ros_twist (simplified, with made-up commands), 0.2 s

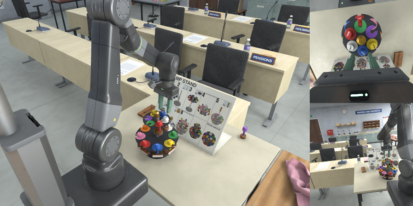R 434 37 232, -9 0 -100, 0 100 0, 40. Base. Camera -223 -562 850, 59 59 -55, 70 -71 -2

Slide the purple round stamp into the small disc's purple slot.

twist: {linear: {x: 0.057, y: -0.148, z: 0.056}, angular: {x: 0.00, y: -0.01, z: -0.46}}
gripper: {position: 0.048}
cmd_vel: {linear: {x: 0.000, y: 0.000}, angular: {z: 0.00}}
